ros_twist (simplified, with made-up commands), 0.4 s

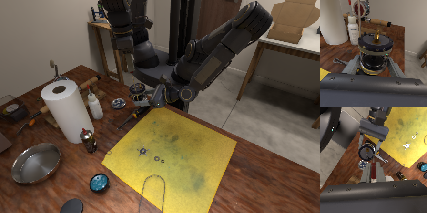R 443 96 247, -3 9 -100, 74 67 4, 11. L 412 99 72, 30 -89 -34, -95 -32 0, 69. Base. Camera 863 514 594, -60 -41 -69, -56 83 0

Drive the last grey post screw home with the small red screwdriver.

right_twist: {linear: {x: 0.000, y: -0.007, z: 0.000}, angular: {x: 0.07, y: -0.20, z: 2.21}}
right_gripper: {position: 0.000}
left_twist: {linear: {x: 0.000, y: 0.000, z: 0.000}, angular: {x: 0.00, y: 0.00, z: 0.00}}
left_gripper: {position: 0.059}
cmd_vel: {linear: {x: 0.000, y: 0.000}, angular: {z: 0.000}}
